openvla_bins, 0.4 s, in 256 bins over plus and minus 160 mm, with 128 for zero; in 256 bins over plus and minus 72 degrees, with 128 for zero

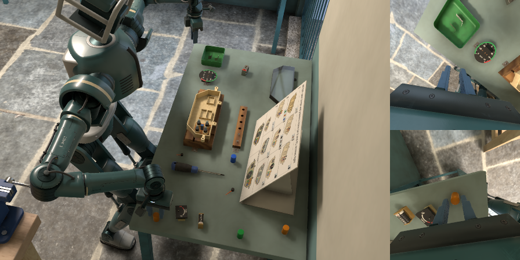R -132 281 1387, -3 68 73, -97 -18 13, 29. L -3 -419 1884, -2 68 74, 26 71 -65, 22. Base. Camera 1256, 3 -68 -74

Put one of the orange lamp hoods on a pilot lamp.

127 131 131 128 128 128 68 128 128 128 128 128 128 52 128 128 128
